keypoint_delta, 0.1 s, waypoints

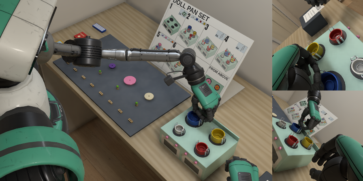R 273 892 536, 4 86 50, 7 -50 86, 12, tips 15 33 124, 21 60 125, 4 61 125, -12 61 122, -28 63 109. L 226 920 770, 1 100 -1, -64 1 77, 0, tips 17 -40 105, 20 -52 106, 7 -43 68, -9 -41 61, -21 -40 55. Base. Camera 1029, 0 71 70, 100 0 0

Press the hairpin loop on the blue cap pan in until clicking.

R500500499t500500500i500500500m500500500r500500500l500501500 L500493500499500500500500500t500498500i500501500m500500501r500500501l500500500 B500500500
